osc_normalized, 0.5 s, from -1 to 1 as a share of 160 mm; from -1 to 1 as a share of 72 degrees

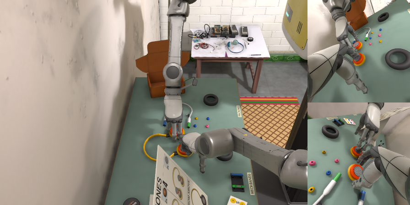R 516 104 28, 1 0 -100, 4 100 0, 63, tips 12 11 134, 25 90 135, 7 90 135, -11 43 71. L 456 247 39, 3 -3 -100, -50 86 -4, 104, tips 9 10 133, 26 -112 135, 7 -113 135, -11 -44 71. Camera 528 898 887, 7 -74 -67, -100 -3 -6

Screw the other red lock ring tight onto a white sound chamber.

[0.004, -0.009, 0.005, 0.000, 0.006, 0.660, 0.12, 0.007, 0.087, 0.000, 0.000, -0.052, 0.000, 0.000, -0.052, -0.001, 0.000, 0.003, -0.011, 0.000, -0.001, 0.000, 0.000, 0.000, 0.000, -0.99, 0.000, 0.000, 0.000, 0.000, 0.000, 0.000, 0.000, 0.000, 0.000, 0.000, 0.000, 0.000]
